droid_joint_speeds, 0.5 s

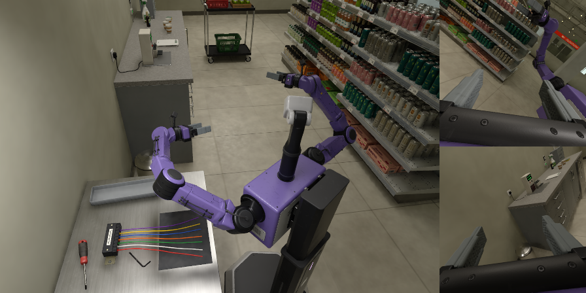R joints 115 98 117 120 69 65 21, 459 -413 427, 99 11 -7, 9 -95 -29, 94. L joints 129 35 50 83 56 -84 129, 515 30 271, -26 -96 -7, -89 21 40, 94. Torso joints 621. Base. Camera -321 735 1044, 55 -54 -63, -69 -72 2

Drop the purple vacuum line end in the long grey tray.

[0.00, 0.00, 0.00, 0.00, 0.00, 0.00, 0.00, 0.00, 0.01, 0.00, 0.00, 0.01, 0.00, 0.00, 0.00, 0.00, 0.000, 0.179, 0.000, 0.000]
